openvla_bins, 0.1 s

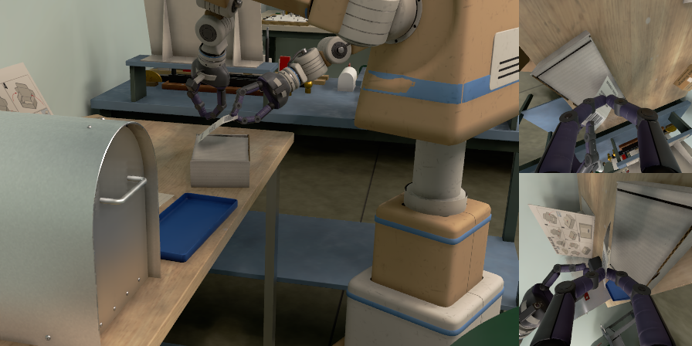R -55 -140 1717, -78 56 -27, 48 82 29, 0, tips 0 -6 145, 0 4 146. L -123 -139 1653, -12 72 68, -87 -40 27, 0, tips 0 8 145, 0 -5 146. Base. Camera 580, 2 -94 -33

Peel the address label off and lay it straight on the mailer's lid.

127 128 128 128 128 128 0 128 128 128 128 128 128 128 128 128 128 128 128 0 128 128 128 128 128 128 128 128 128
